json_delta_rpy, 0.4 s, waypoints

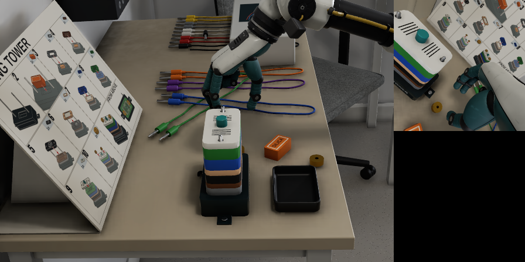R 539 -409 956, 0 -1 -100, 100 9 0, 41, tips 15 19 124, 24 75 126, 6 75 125, -10 40 66, -22 39 59. Base. Camera 599 524 1441, 1 -87 -50, -100 3 -8

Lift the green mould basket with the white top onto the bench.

{"arm": {"position": {"x": 6.0, "y": 21.0, "z": 76.0}, "rotation": {"roll": 0.1, "pitch": 0.1, "yaw": -1.8}, "grip": 0.71, "thumb": {"thumb_x": 0.0, "thumb_y": -14.0, "thumb_z": 0.0}, "index": {"index_x": 0.0, "index_y": 14.0, "index_z": 0.0}, "middle": {"middle_x": 0.0, "middle_y": 14.0, "middle_z": 0.0}, "ring": {"ring_x": 0.0, "ring_y": 0.0, "ring_z": -0.1}, "little": {"little_x": 0.5, "little_y": 0.0, "little_z": -0.4}}}
